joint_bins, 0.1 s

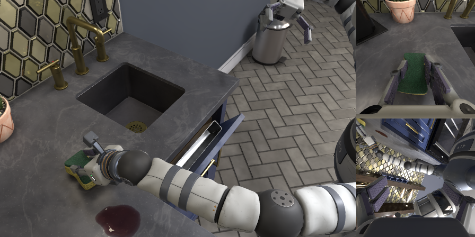R joints 146 72 74 106 -6 -72 95, 302 -146 1148, -16 95 -27, -90 -25 -35, 120. L joints -62 143 -110 49 118 35 -16, 715 301 958, 77 -25 -59, -31 -95 0, 39. Torso joints 415. Camera 352 670 1593, 21 -67 -72, -95 -31 1

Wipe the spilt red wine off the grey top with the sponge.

128 128 128 128 128 128 128 255 146 118 109 156 107 120 164 80 128
